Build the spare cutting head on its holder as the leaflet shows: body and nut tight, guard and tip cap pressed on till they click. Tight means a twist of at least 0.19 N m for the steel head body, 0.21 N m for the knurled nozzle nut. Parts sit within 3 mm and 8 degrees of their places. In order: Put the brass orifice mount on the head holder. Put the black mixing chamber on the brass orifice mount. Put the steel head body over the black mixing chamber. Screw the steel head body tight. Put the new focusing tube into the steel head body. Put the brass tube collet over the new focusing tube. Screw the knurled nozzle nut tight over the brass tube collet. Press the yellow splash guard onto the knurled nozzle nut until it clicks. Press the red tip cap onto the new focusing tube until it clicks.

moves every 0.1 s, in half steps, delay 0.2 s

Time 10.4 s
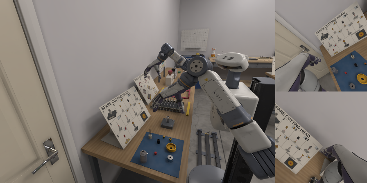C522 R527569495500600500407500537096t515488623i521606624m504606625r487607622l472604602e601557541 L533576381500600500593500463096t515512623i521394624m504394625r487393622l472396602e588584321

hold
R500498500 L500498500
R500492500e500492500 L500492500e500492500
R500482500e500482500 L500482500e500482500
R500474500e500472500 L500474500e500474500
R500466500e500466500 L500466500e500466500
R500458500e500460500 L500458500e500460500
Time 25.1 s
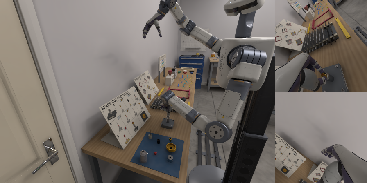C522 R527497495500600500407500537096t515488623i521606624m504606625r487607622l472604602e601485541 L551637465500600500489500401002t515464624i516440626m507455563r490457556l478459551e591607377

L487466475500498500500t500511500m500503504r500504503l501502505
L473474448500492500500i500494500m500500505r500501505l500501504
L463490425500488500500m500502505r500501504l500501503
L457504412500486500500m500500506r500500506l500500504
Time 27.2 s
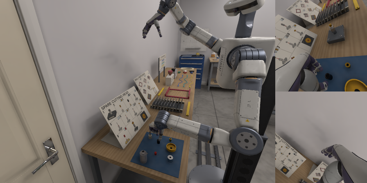C522 R527497495500600500407500537096t515488623i521606624m504606625r487607622l472604602e601485541 L527646417500600500519500402018t515476624i515430626m507457574r490459566l479461560e598597351

L499518503
hold
hold
Lt500496500i500506500
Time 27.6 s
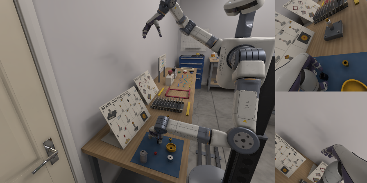C522 R527497495500600500407500537096t515488623i521606624m504606625r487607622l472604602e601484541 L527653418500600500518500402018t515476624i515430626m507457574r490459566l479461560e599599355

hold
Lt500496500i500506499
Lt500496500i500507499
Lt500496500i501506500
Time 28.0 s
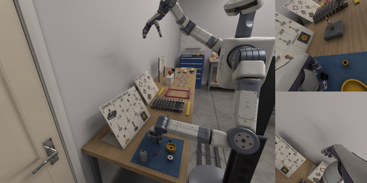C522 R527497495500600500407500537096t515488623i521606624m504606625r487607622l472604602e601484541 L527653418500600500519500402012t515473624i515435626m507457574r490459566l479461560e599599355

Lt500496500
Lt500499500i500501500
Lt501495499i501505498m500500498r500500499l500500499
L500498500t501492498i501508497m500500497r500500497l500500497
L503482503m500500497l501500497
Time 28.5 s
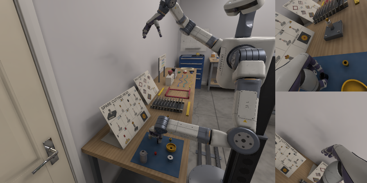C522 R527497495500600500407500537096t515488623i521606624m504606625r487607622l472604602e601484541 L527653418500600500519500402008t515470625i516439626m507457574r490459566l479461560e599599355

L507464510t501490498i501509498m500500497r500500497
L516454532500504500500m500500497r499500497l501499498
L529452557500510500500m500500497l500500498
L538456577500514500500m500500497r500500497l500500498
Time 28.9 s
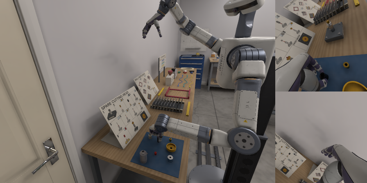C522 R526497495500600500407500537096t515488623i521606624m504606625r487607622l472604602e601484541 L527649419500600500519500402007t515470624i516440625m507456571r491459563l479461557e599599354

L545462587500516500500m500500497l500500498
L546466591502518499500m500500497r500499497l500499498
L546468591502520499500e480520550
L546468589500520500500m500500497r500499498l500499498
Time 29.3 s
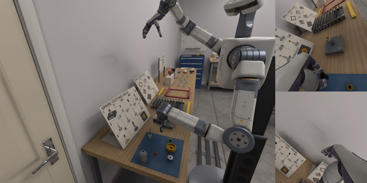C522 R527497495500600500407500537096t515488623i521606624m504606625r487607622l472604602e601484541 L535640433499600499510500400006t515469625i516440626m507456567r490460559l479460554e596600357

L548468590499520498500
L542472582499516498500
L537478573502512499500m500499499r499499499l500499499
L529486555
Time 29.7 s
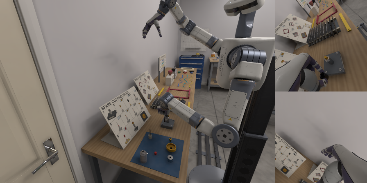C522 R527497495500600500407500537096t515488623i521606624m504606625r487607622l472604602e601485541 L545634453500600500495500400006t515469625i516440626m507456564r490459557l478459552e592604368

L521494537500504500500
L511498519500502500500
hold
L500500500
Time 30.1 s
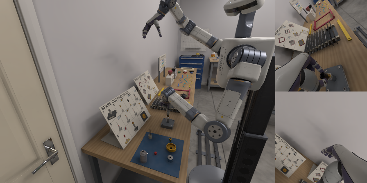C522 R527497495500600500407500537096t515488623i521606624m504606625r487607622l472604602e601485541 L551630465500600500489500401007t515469625i516440626m507455563r490458556l478458551e589606377

hold
hold
L500504500
L500508500
L500512500
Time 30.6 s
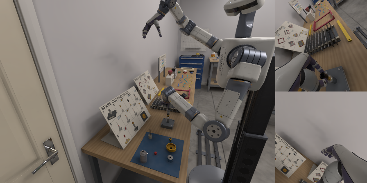C522 R527497495500600500407500537096t515488623i521606624m504606625r487607622l472604602e601485541 L552630466500600500489500401007t515469625i516440626m507455563r490458556l478458551e589606378

L500512500
L500512500
L500510500
L500508500
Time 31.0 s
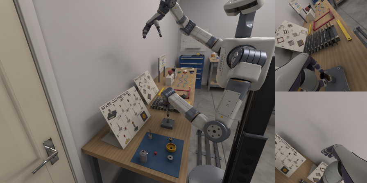C522 R527497495500600500407500537096t515488623i521606624m504606625r487607622l472604602e601485541 L552632466500600500489500401007t515469625i516440626m507455563r490458556l478458551e590606377

L500500500
hold
hold
hold
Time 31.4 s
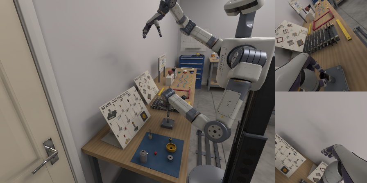C522 R527497495500600500407500537096t515488623i521606624m504606625r487607622l472604602e601485541 L552633466500600500489500401007t515469625i516440626m507455563r490458556l478458551e590606377

Lt500492498i502510497r500499499
hold
Lt500494499i501507498
L500500500t500498499i500502499r500501500
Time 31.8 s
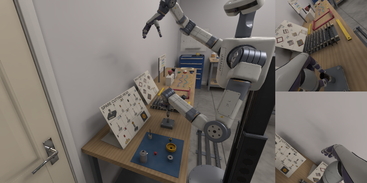C522 R527497495500600500407500537096t515488623i521606624m504606625r487607622l472604602e601485541 L552633466500600500489500401007t515469625i516440626m507455563r490458556l478458551e590606377

L500498500t500501500i499499500
Lt500503500i499496500
L497490499t500505500i499494500m500500501r500500501l500500501
L495468493t500517499i500482499m500499504r500500503l500501501
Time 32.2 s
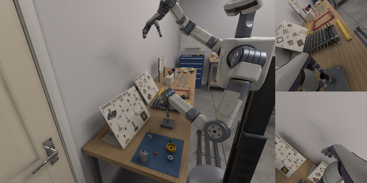C522 R527497495500600500407500537096t515488623i521606624m504606625r487607622l472604602e601485541 L552633466500600500489500401009t515471625i515439626m507455563r490458556l478458551e590606377

L490450482t500514499m499500505r500501503l501502505
L471456454t500509500m499502508r500501507l500501503
L454474426m499502507r500500504l501501505
L445494410r500500503l501501504
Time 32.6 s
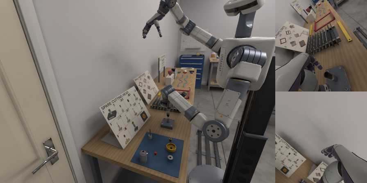C522 R527497495500600500407500537096t515488623i521606624m504606625r487607622l472604602e601485541 L550626463500600500489500401032t515485624i515422625m506455567r490459559l478460554e587605376

L444508407r500500502e500478445
L444512407m500500501r500500502l500500502e502478451
L445514409r500500502l500500501e501476454
L443512409l500500501e499474457
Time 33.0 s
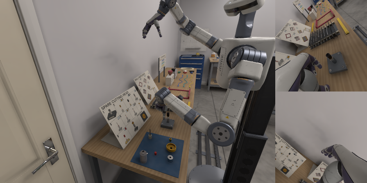C522 R527497495500600500407500537096t515488623i521606624m504606625r487607622l472604602e601485541 L538625444500600500489500401033t515486625i515420625m506457573r490459564l479461558e585600365

L445514409r500501501
L445514409r500501501
L445514409
L443512409
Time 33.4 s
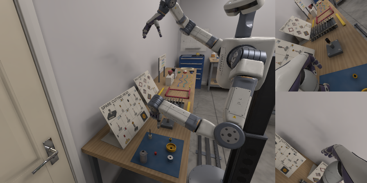C522 R527497495500600500407500537096t515488623i521606624m504606625r487607622l472604602e601485541 L526628425500600500489500401032t515486625i515420625m506457574r490459565l478461559e585594356

L442514408
L444514407
L445512409
L446514412
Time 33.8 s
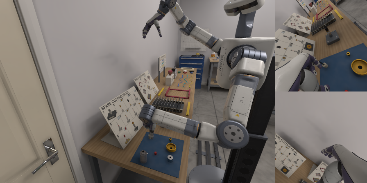C522 R527497495500600500407500537096t515488623i521606624m504606625r487607622l472604602e601485541 L514631405500600500489500401032t515486625i515420625m506457574r490460566l479461560e583589350

L452516425
L464520442
L476520460
L489514481
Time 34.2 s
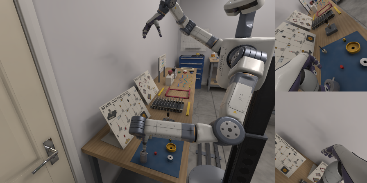C522 R527497495500600500407500537096t515488623i521606624m504606625r487607622l472604602e601485541 L504634388500600501489501401032t515486625i515420625m506457574r490460566l479461560e577584350

L498504495
hold
hold
L500522504
